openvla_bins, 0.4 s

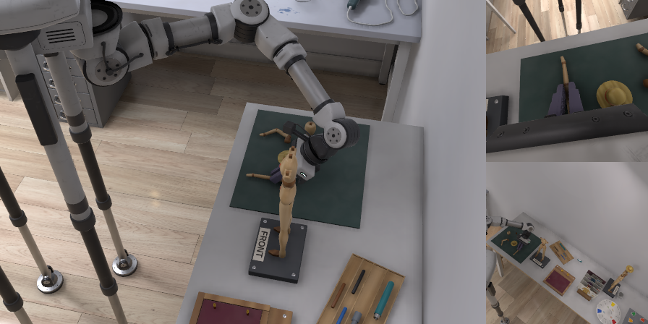R 83 34 1423, -63 44 64, 17 -73 66, 9. Base. Camera 1098, -1 -67 -74

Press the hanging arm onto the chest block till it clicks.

119 113 97 120 137 122 0 128 128 128
